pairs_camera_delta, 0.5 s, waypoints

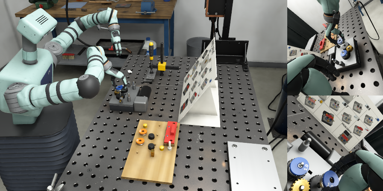R -120 -41 1341, 5 83 55, 95 12 -27, 28, tips 12 18 105, 18 58 106, 3 58 105. L -149 -243 1499, 5 83 55, -37 -50 79, 35, tips 13 -16 104, 18 -63 105, 3 -63 105. Camera 814, -5 -83 -55

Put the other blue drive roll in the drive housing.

R: position x=+0 y=+0 z=-1 grip=-15 thumb thumb_x=+3 thumb_y=+20 thumb_z=-6 index index_x=-1 index_y=-13 index_z=-4 middle middle_x=+0 middle_y=-6 middle_z=-2 | L: position x=+0 y=+0 z=+1 grip=+1 thumb thumb_x=+0 thumb_y=+0 thumb_z=+0 index index_x=+0 index_y=+0 index_z=-1 middle middle_x=+0 middle_y=+0 middle_z=+0
